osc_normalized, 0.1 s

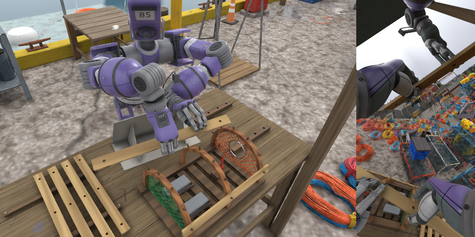R 620 -184 390, -37 15 -91, 92 -5 -39, 47, tips 14 16 125, 20 77 126, 4 78 125, -13 78 122. L 622 -72 386, 93 5 -36, -36 5 -93, 3, tips 15 -35 125, 23 -53 126, 5 -54 125, -13 -54 122. Base. Camera 1137 -460 962, -65 40 -64, 50 86 2

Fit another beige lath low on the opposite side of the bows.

[0.000, 0.000, 0.000, 0.000, 0.000, 0.000, 0.01, 0.000, 0.000, 0.000, 0.000, 0.000, 0.000, 0.000, 0.000, 0.000, 0.000, 0.000, 0.000, 0.000, 0.000, 0.000, 0.000, 0.000, 0.000, 1.00, 0.000, 0.000, 0.000, 0.000, 0.000, 0.000, 0.000, 0.000, 0.000, 0.003, 0.007, -0.003, 0.000, 0.000, 0.000]
